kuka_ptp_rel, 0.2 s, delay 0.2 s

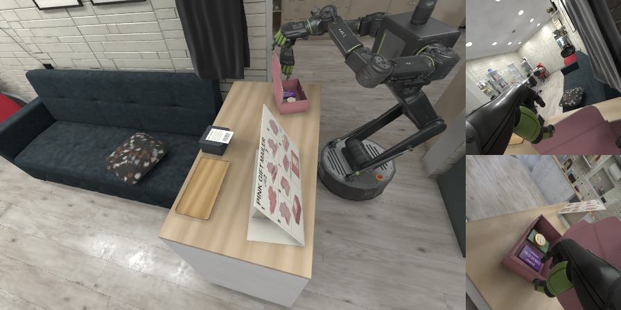R joints 84 36 -69 79 104 -75 -51, 554 -118 103, 15 0 -99, 3 100 0, 22, tips 15 21 125, 16 72 126, 6 44 74, -10 40 66, -21 39 59. L joints 100 16 -70 86 39 -79 65, 628 -4 305, 49 -11 -86, -87 3 -50, 26, tips 15 -18 125, 15 -75 125, 6 -44 74, -10 -40 66, -22 -39 60. Torso joints 367. Base. Camera 852 985 761, 5 -65 -75, -99 7 -13

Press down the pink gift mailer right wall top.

R: PTP_REL {A1 -2.08, A2 0.22, A3 -0.23, A4 0.37, A5 -0.95, A6 1.58, A7 -0.84}
R: GRIP(21.6)
L: PTP_REL {A1 -1.77, A2 0.60, A3 -0.59, A4 1.40, A5 -1.58, A6 0.48, A7 1.11}
L: GRIP(25.3)
